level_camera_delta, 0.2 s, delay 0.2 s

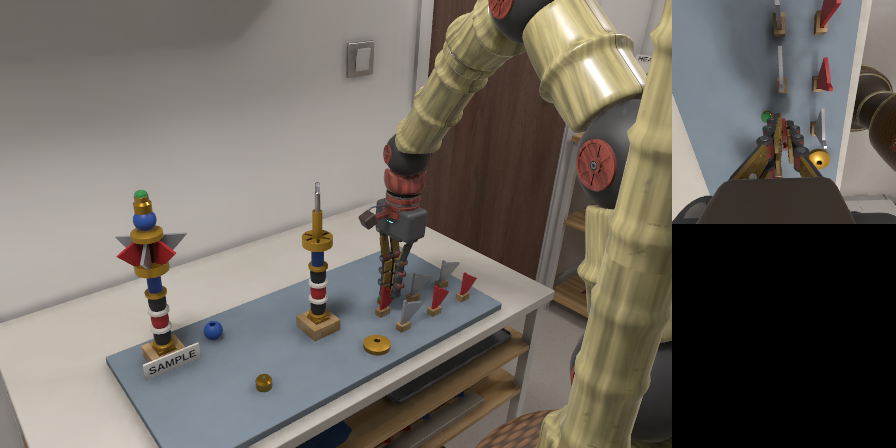R 119 622 970, -4 100 -3, 61 0 -79, 5. Base. Camera 1471, 0 44 90, 100 -1 0

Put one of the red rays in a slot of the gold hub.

R500493500500500500495 B500500500
